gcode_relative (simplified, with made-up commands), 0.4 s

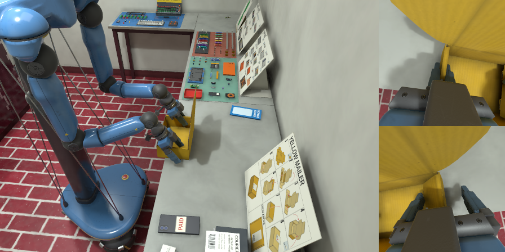R 510 -107 842, 54 0 -84, -1 -100 0, 94. L 512 118 836, 54 -1 -84, -1 -100 0, 13. Base. Camera 656 -957 1773, -8 74 -66, 99 11 0

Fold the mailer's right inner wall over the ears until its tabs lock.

T1 G91 G1 X3.9 Y-1.9 Z-4.4 A-4.0 B-2.8 C0.1 S54.0
T2 G91 G1 X0.0 Y0.0 Z0.0 A0.0 B0.0 C0.0 S0.1
